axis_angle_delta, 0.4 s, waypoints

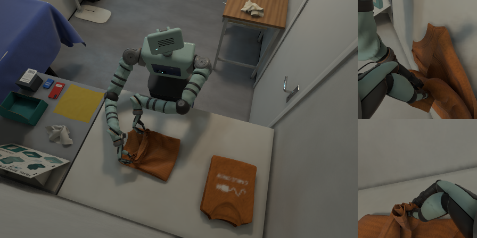R 734 -95 83, 24 85 -47, 96 -29 -3, 0, tips 12 30 105, 18 42 106, 3 42 106. L 540 -71 83, 45 71 -55, -80 59 11, 2, tips 13 -27 105, 18 -41 105, 1 -41 106. Base. Camera 969 228 1315, -41 -7 -91, -18 98 1

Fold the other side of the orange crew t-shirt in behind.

right position: -0.1 -1.1 -0.5; rotation: 0.81 0.58 -0.05 6.7; thumb: 0.3 2.5 -1.1; index: -0.2 -1.7 -0.8; middle: 0.1 -0.9 -0.5
left position: -0.2 -1.0 -0.5; rotation: 0.98 -0.18 0.02 4.7; gripper: 0.0; thumb: 0.2 -2.7 -1.1; index: -0.3 1.6 -0.8; middle: 0.2 0.9 -0.5
base: 0.0 0.0 0.0
